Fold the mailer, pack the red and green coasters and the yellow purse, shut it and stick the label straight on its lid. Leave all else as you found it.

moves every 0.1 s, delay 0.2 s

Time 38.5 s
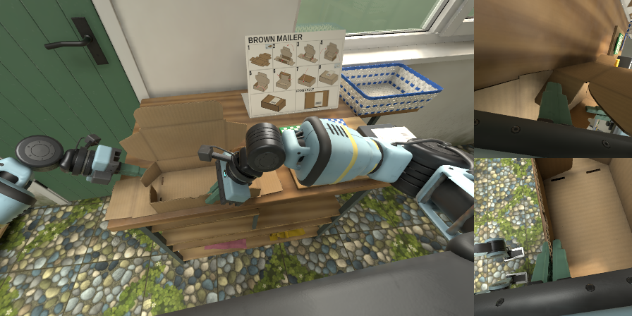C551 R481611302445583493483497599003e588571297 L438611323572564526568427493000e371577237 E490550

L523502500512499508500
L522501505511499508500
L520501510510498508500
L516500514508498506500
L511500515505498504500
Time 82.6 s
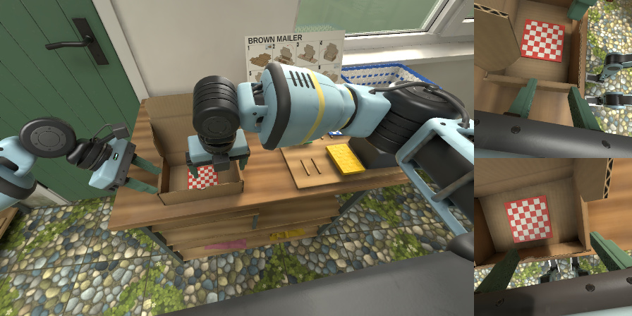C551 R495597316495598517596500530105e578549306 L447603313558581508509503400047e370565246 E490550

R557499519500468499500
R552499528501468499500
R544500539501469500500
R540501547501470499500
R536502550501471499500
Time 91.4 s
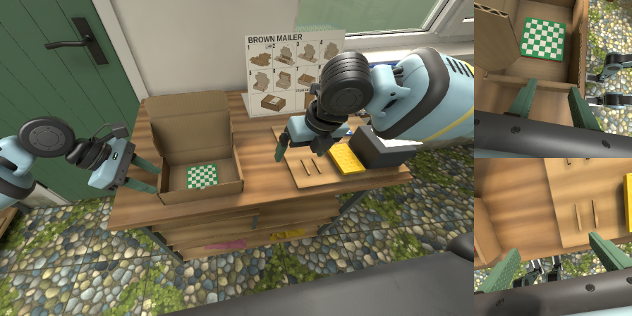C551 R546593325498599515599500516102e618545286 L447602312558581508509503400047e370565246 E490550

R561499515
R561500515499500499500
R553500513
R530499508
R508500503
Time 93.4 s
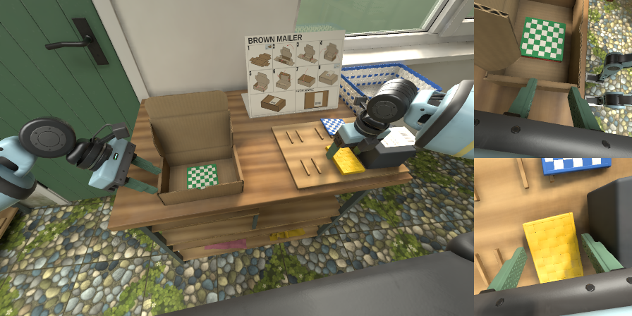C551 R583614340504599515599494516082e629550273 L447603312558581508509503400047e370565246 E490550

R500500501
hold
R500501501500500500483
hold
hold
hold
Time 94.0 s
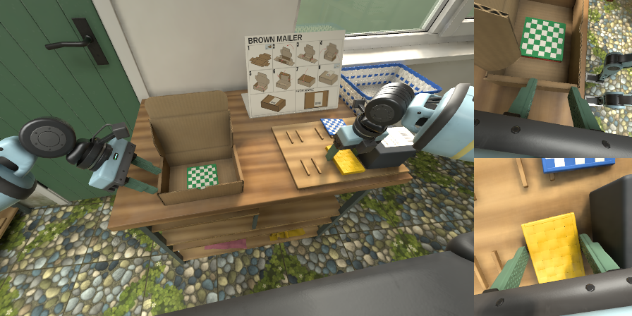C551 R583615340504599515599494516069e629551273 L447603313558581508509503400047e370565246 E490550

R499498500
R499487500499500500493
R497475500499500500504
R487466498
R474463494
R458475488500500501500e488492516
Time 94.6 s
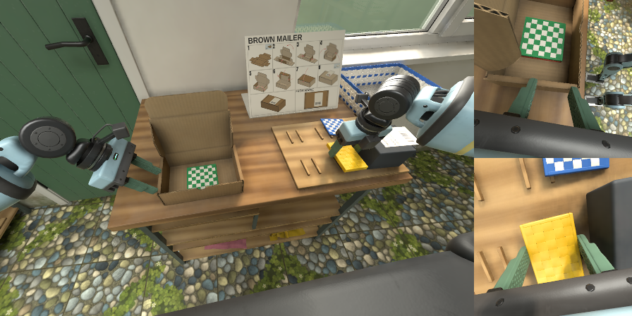C551 R581605339504599515599494516069e629548273 L446603313558581508509503400047e370565246 E490550

R446491483499500501500
R441499481
R440501481499500501500
R440502481499500502500e469502527
R441501482499499502500
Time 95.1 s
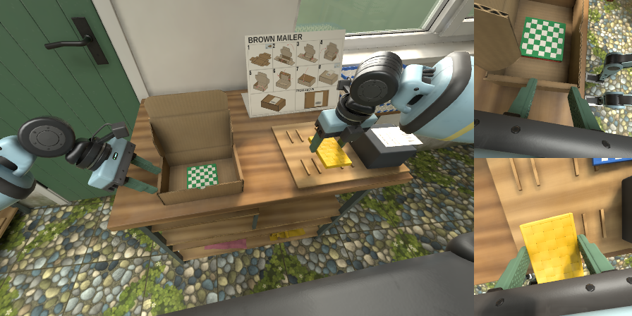C551 R556598332503599515599495516069e618547286 L447602312558581507509503400047e370565246 E490551

R440501482
R440502482499500501500
R440502484
R440502487500500502500e449502520
R439502488e447500517
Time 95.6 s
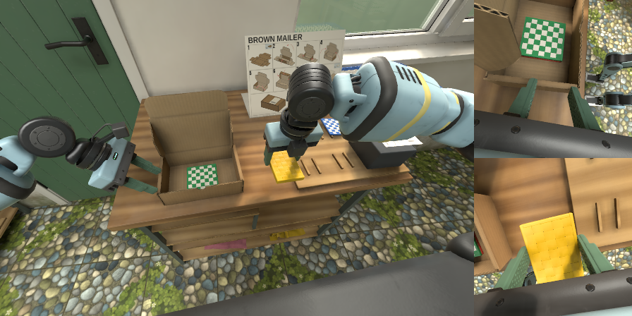C551 R520598321501599514599497516069e595550300 L447602312558581507509503400047e370565246 E490550

R439502490499499501500e444501513
R440504496499499501500e443504508
R440505504e444502504
R444508517500500501500e447502500
R452512527e453502497
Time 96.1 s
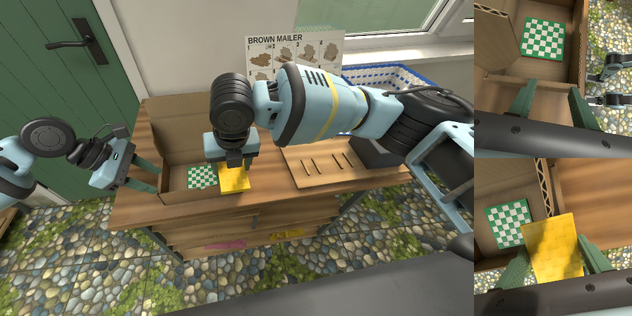C551 R490600318499599514599499517069e564551307 L447603313558581507509503400047e370566246 E490550

R472523521
R490533510
R500531504
R501522502
R500511502
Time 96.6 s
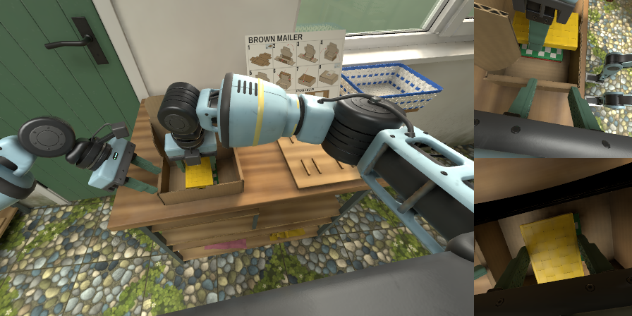C551 R473611325499599514599499517069e550556305 L447602312558581507509503400047e370565246 E490550

hold
hold
hold
R500501501500500500514
hold
hold
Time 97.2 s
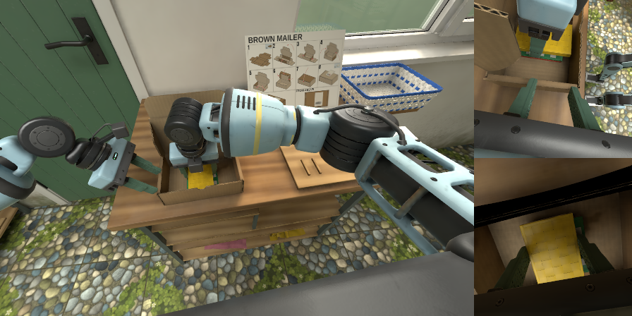C551 R473615326498599514599499517069e550557305 L447602312558581508509503400047e370565246 E490550

hold
R502489496
R505468486500499500500e508482504
R506454482501490498500
R506452486501476496500
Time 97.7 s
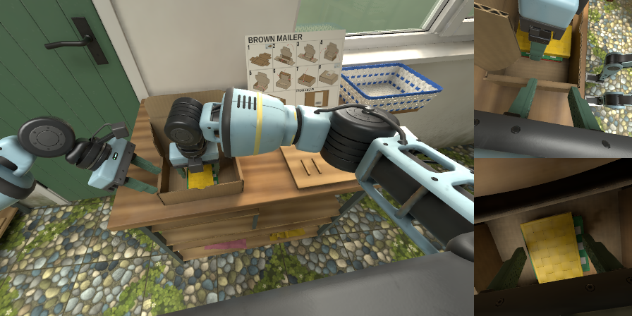C551 R474608323498599514599500517083e552554306 L447602312558581507509503400047e370565246 E490551

R506455492502466494500
R505459496502463494500
R504459498502461494500e503471500
R504458500503461493500
R503455503503461493500
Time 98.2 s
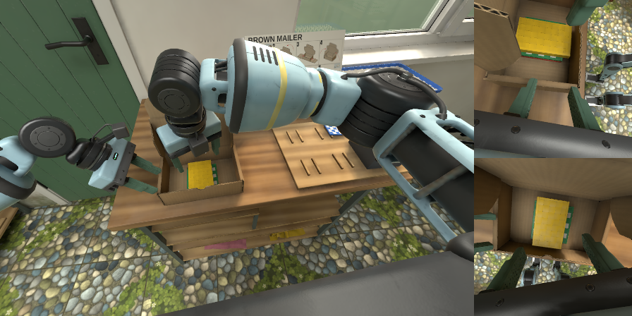C551 R477586318498599516576491564083e554540307 L447603312558581507509503400047e370565246 E490551

R503454505502462494500
R502450508502461494500e500468495 Le501502502
R502451510503461493500e500460492
R500458517503467494500e496468492
R496473529502478497500e491485495
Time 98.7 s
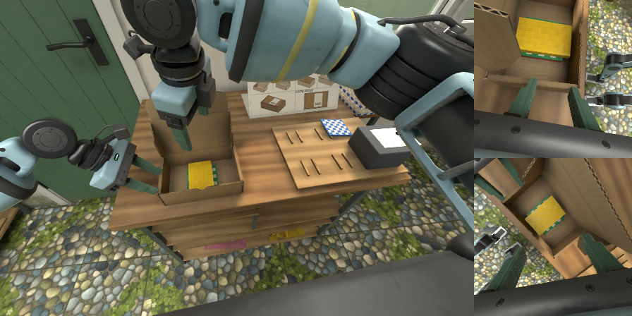C551 R479560321498598518512482598083e554522305 L446603313558581508509503400047e370565246 E490550

R493488538501488499500e485494497
R492499541e483498497 L500510499
R492504542501499500500
R491505543 L500511499
R493504533
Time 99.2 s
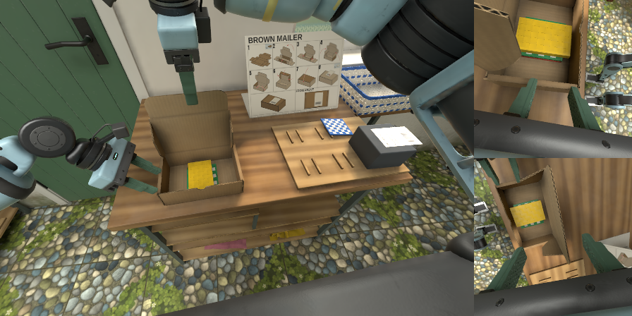C551 R476550340497598519482481597083e547518302 L447603313558581508509503400047e370565246 E490550

R496503517
hold
hold
hold
hold
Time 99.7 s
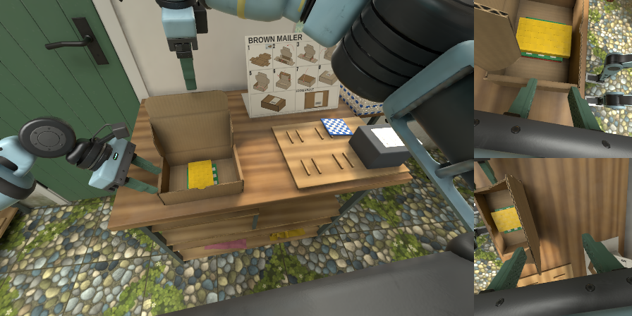C551 R475551348497598519482481597083e541518301 L447603313558581508509503400047e370565246 E490550

hold
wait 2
R500507504500501500486 L499512499
R500512506 L499513499
R500513505
R500511502
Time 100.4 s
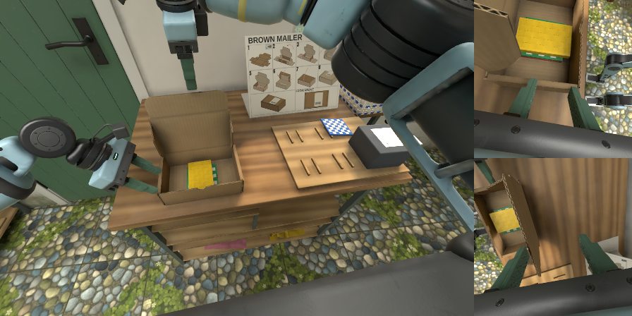C551 R475554349497598519483480597069e541520302 L447603313558581508509503400047e370565246 E490550

R500507501
R499504502
hold
hold
R500505499
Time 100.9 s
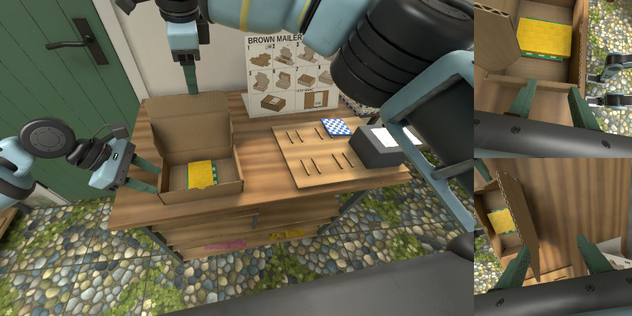C551 R475555349497598519483481597069e541521302 L447603313558581508509503400047e370565246 E490550

R500506496
R501507494499500500500
R501509492498500499500
R502511490498500499500
R502514490498500500500
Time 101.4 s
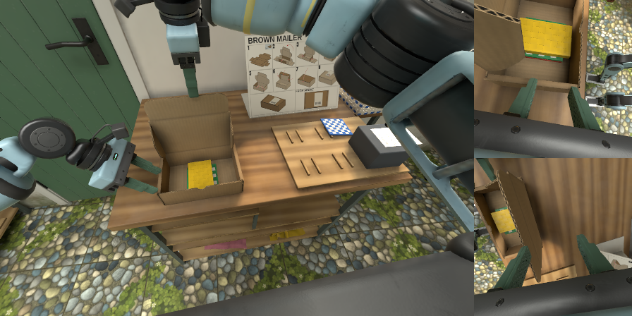C550 R475556346497598517483482597069e543522303 L446603313558581508509503400047e370565246 E490550

R501518491497500499500
R501521492496500499500e506508503
R501524494497500499500e508508503
R501528496497501499500
R500532499496501499500
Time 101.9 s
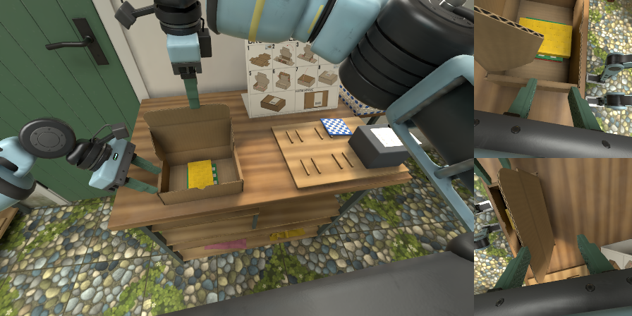C550 R477559339498600510483490598070e546523305 L446603313558581509509504401048e370565246 E490551

R499533502496500499500
R499525501497500499500
R500520500497500500500
R499513501
R499507503500500500500
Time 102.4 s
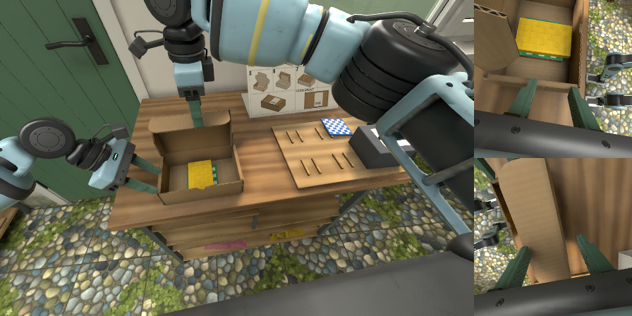C551 R477572336500600500483500599069e546530305 L446603313558581508509503400047e370565246 E490550

R499503503
hold
R499502502501500500475
R500503499
R500504496500500500500
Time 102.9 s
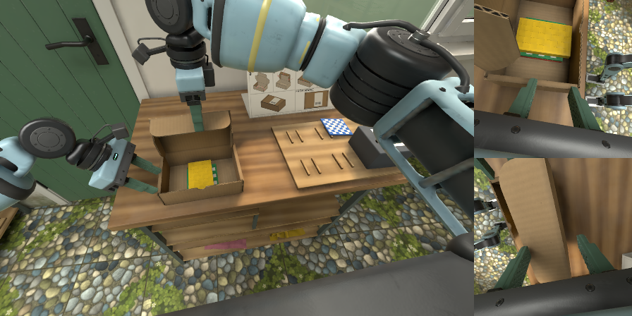C551 R477573336500600500483500599069e546531305 L446603313558581508509503400047e370565246 E490550

hold
R500504499
R501506495
R502510489
R503514484502500500500
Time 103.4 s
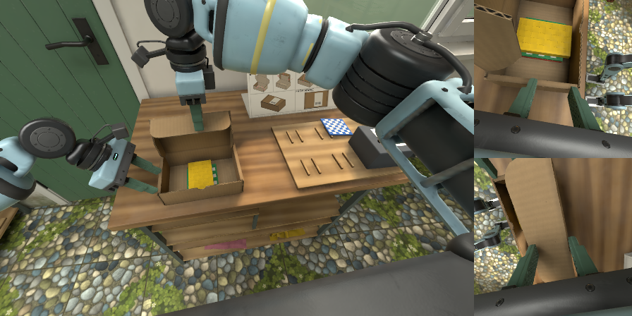C551 R478574333500600500483500599045e548532306 L447603313558581508509503400047e370565246 E490550

R503518480504500501500
R503522480506500501500
R503524481508500501500e516507502
R503526484509500502500e513507502
R503526487510500502500e511507501
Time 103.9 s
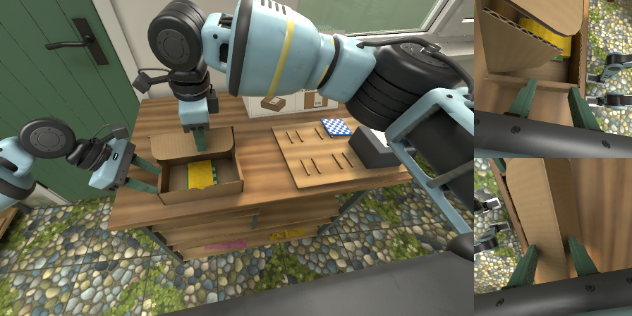C550 R479583322499599512483488598046e556536307 L446603313558581508509503400047e370565246 E490550

R502526490510500502500
R501523494510500502500
R501523496508501501500
R501519497507500501500
R501517498506500501500
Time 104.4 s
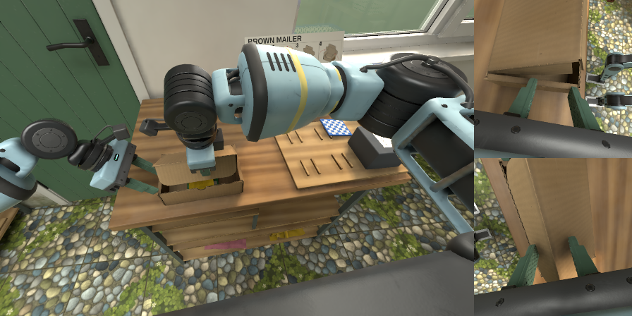C550 R480593317496596529484471594046e559540308 L446603313558581508509503400047e370566246 E490550

R501515499504500501500
R500511500
R500510500500500500497
hold
R500510501
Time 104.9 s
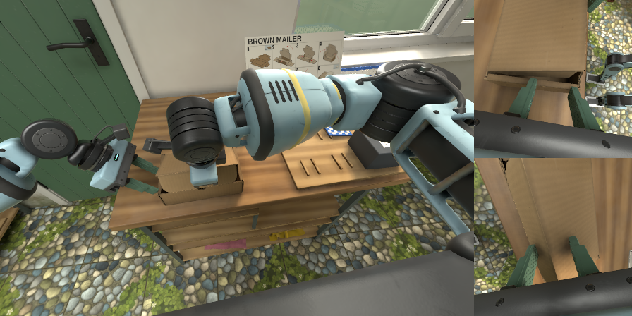C550 R480596315494593537484462591047e560542308 L446604313558581508509503400047e370566246 E490550

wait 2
R499503502496500499500
R498498504495499499500
R497496506496499499500
R497497506 L500513499
R498501506
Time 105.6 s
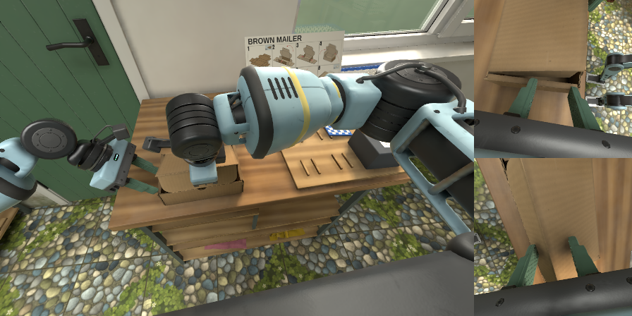C551 R480595316495594533483467593045e559541308 L446603313558581508509503400047e370566246 E490551

hold
R498505504501500501500
R498506503
hold
hold
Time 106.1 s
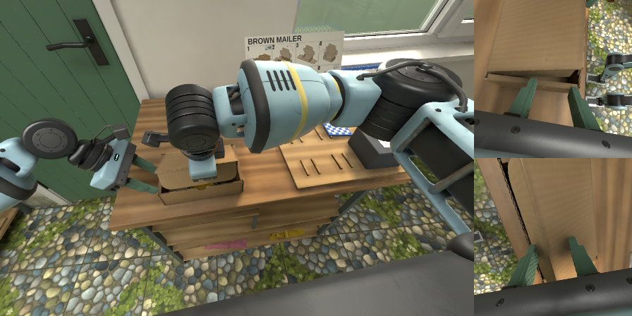C550 R480596317495594533483467593045e560541308 L446603313558581508509503400047e370566246 E490550

R499501502500500500500 L499501502500500500500
hold
hold
hold
hold
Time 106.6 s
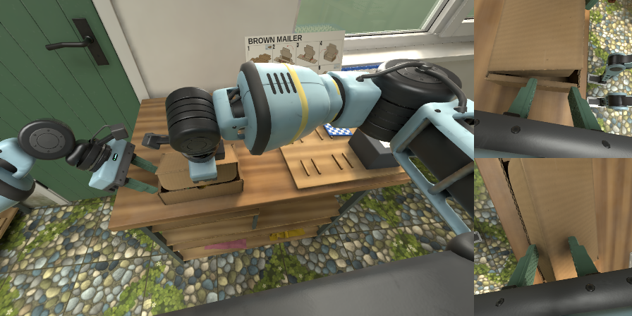C551 R480596316495594533483466593045e560541307 L447603313559580509509504401048e370565245 E490551

L501505499
L501509499
R499500502 L500512499
R499500504 L499514499
R498501506499501501500
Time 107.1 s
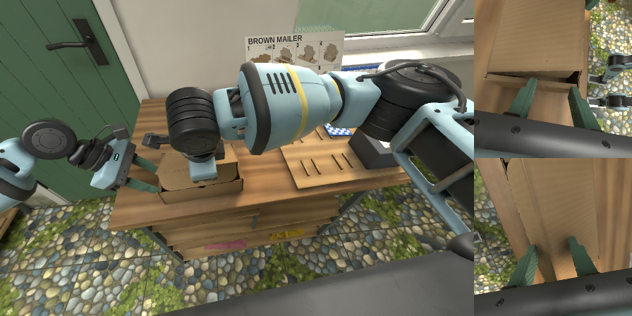C551 R480596317495594533483466593045e560541308 L447604314559580510509506401048e370566245 E490550

hold
R499504504501500500500
hold
hold
R499501502500500500500 L500501502500500500500
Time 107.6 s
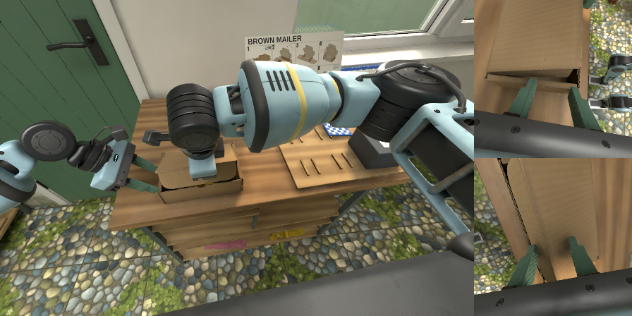C551 R480596318495594533483467593045e559541308 L446604314560580511509506401048e370566245 E490550

hold
L500502501
hold
R500501500
hold
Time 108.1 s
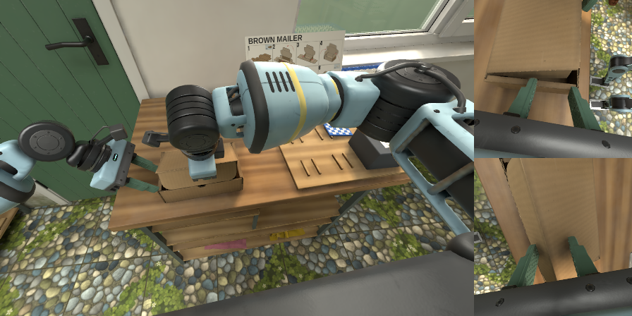C551 R480596317495594533483467593045e559541307 L446603314560579512510507401048e370566244 E490550

hold
R500501502499500500504 L500506499
R500500503498500500500 L500509499
R499500503497500500500 L500512499
R499501504496500500500 L500514499
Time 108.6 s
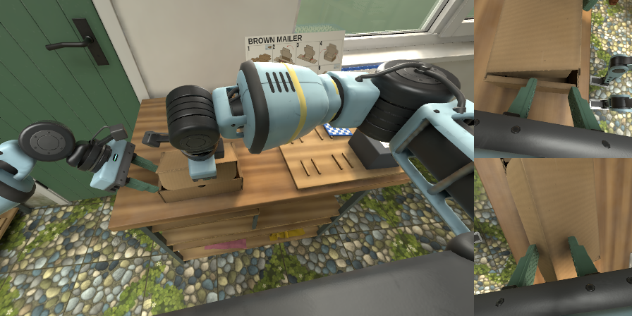C551 R480596317495595532483468593049e560541308 L447603314560579512510507401048e370567245 E490550

R499502506495500499500 L499514499
R498502508495500499500
R498502508
R499503506499500500500
R499505504
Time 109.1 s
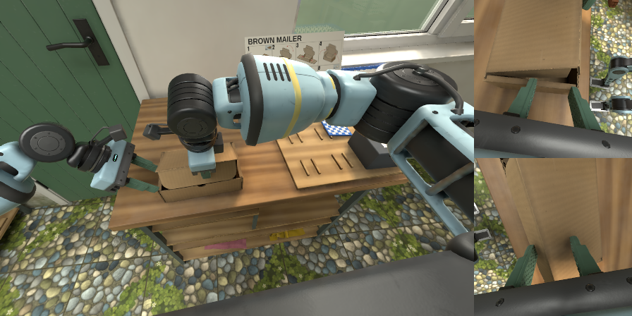C551 R480596319496597523483476596050e559542308 L446604314561578512510508401048e370567244 E490550

R499506503
R499507503
R500508502501500500497
R500508501501500500508
R500507501501500500490
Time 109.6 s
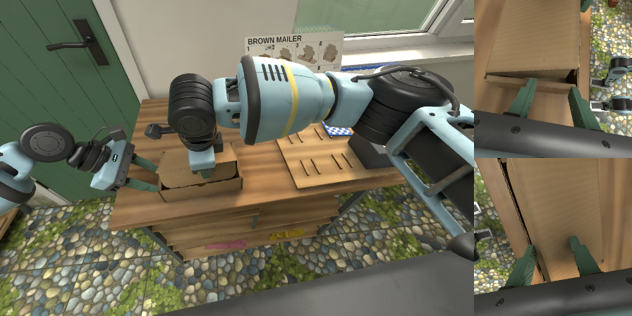C550 R479598319496597524483476595049e559543308 L446604314561578512510508401048e370567245 E490550

hold
hold
R500503502499500500506
hold
hold
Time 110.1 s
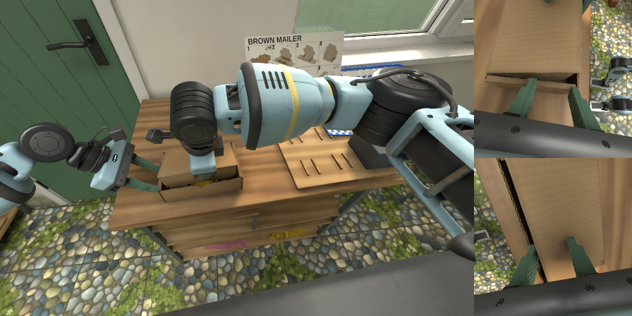C551 R480599319495597526483474595043e559544308 L446604314561578512510508401048e370567244 E490550

hold
hold
R502502491506500501500
R504503481511500502500
R504508482508500501500
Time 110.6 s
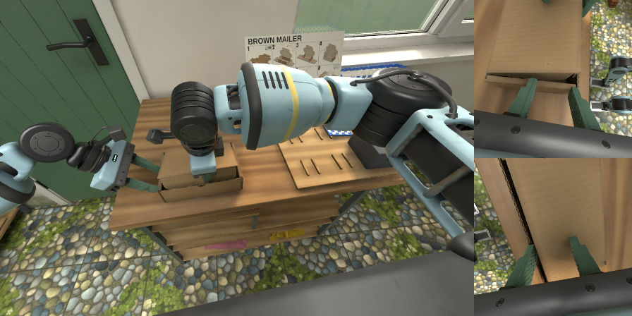C551 R480599319495597526483474595049e560544308 L446604314561578512510508401048e370567244 E490550

R502514490
R500517495500500500500
R499516498
R500514500e500503500
R500512501e500502500
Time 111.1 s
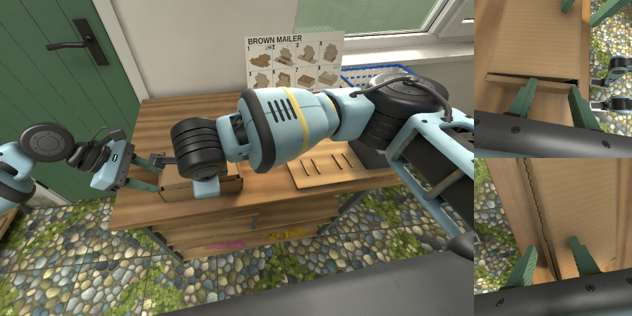C551 R481604311493593536483464592049e560547307 L446604314561578512509507401048e370567244 E490550

hold
R500504501
hold
hold
R500493501499500500477 L499507501496497504500
R500482501 L498500503493493505500
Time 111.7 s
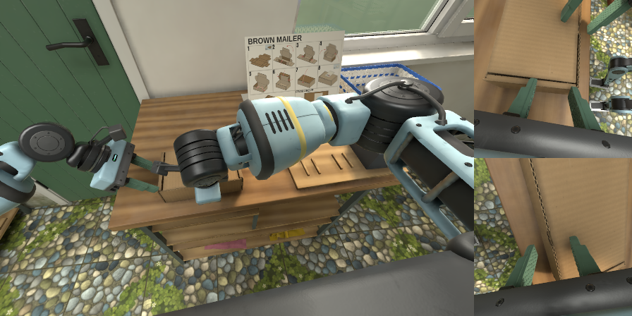C551 R481607311493593536483463591049e560547308 L446603314561578512509507401048e370567244 E490550

R499475501 L495493506490487505500
R500475502500500502500 L490487508488482504500
R505480512501497517500 L485488507487478503500
R510485524503494534500 L483492506487475503500
R517486530506494541500e592529480 L483494506487473504500e497487500
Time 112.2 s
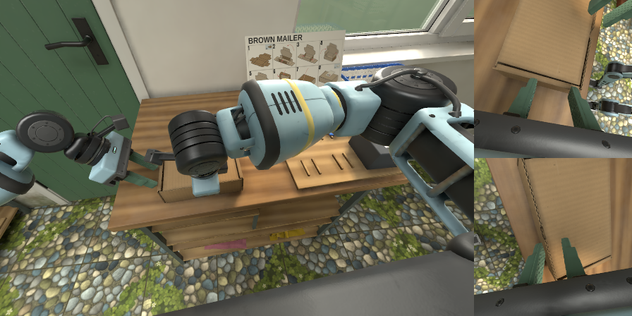C551 R482596313483592536485461591026e568544307 L443599317553584512536490407048e371563247 E490550

R523481532509494541500 L482494507486472504500e497487501
R528477532512494538500 L479494506486471503500e499489503
R533477530515494533500 L479495506486472503500e500491503
R538477527519493528500 L480495506486472504500
R543479524522491524500 L481495506485471504500
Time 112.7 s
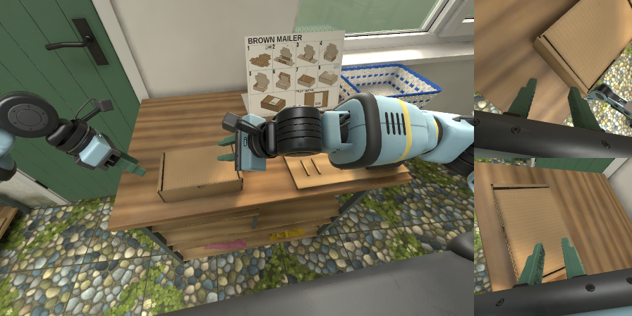C551 R495586330425550544509443581026e611558290 L432596320540591514578474443048e369557248 E490551

R545482519525489518500 L481495505486472503500
R546485515526487513500 L481494505486473503500
R547488510526485508500 L481495505486472503500
R549491507527483504500 L481494505486472503500
R551497502527479500500 L487496503490481503500
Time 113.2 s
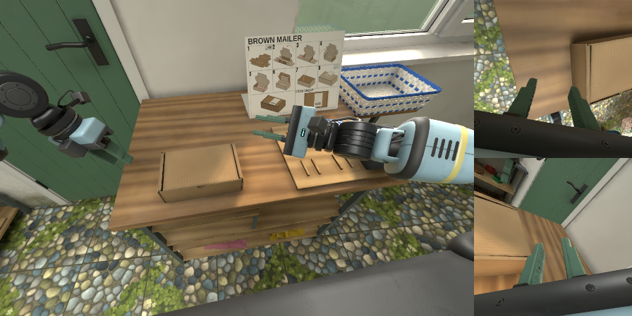C551 R516578338408509538515418556026e628552274 L422593323529595508596471492048e371553252 E490550

R551502499525477495500 L495498502496493501500
R554505497522476492500
R556508495519474489500 L500501500
R557510493515473487500
R558510492510474486500
